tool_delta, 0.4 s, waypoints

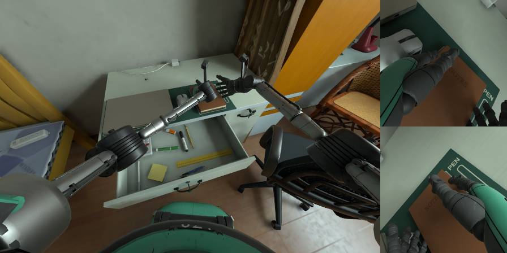R 111 427 554, -89 42 19, 40 51 76, 34, tips 69 88 87, 32 132 108, 6 141 113, -21 133 109, -46 111 95. L 88 438 551, 58 51 64, 81 -43 -39, 34, tips 69 -88 87, 32 -133 108, 6 -141 114, -21 -132 109, -46 -112 95. Base. Head 4 46. Camera 1262, -1 81 59, 100 1 0

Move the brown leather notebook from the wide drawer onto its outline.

R497493517506504502499t501500500i500500500m499499501r505481511l502488507 L498511510494504498499t500500500i500498498m500500500r502517510l503512508 B500500500
